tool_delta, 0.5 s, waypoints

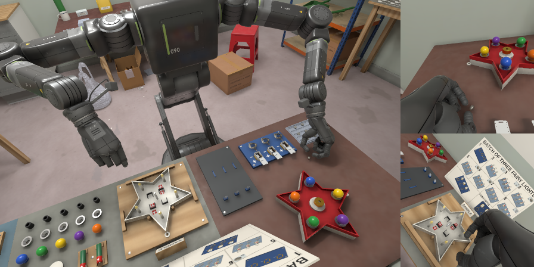R -271 468 344, 0 100 0, 67 0 -74, 17, tips 15 24 124, 15 69 125, 7 43 74, -10 40 66, -21 39 60. L 349 626 441, -36 88 -30, -65 0 76, 4, tips 17 -33 106, 18 -61 108, 7 -43 74, -10 -40 66, -22 -39 59. Base. Camera 1420, -6 74 67, 100 8 0

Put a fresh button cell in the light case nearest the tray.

R500500500t500500500i500500500m500500500r500500500l500500500 L499499496519495463501t500500500i500500500m500500500r500500500l500500499 B500500500
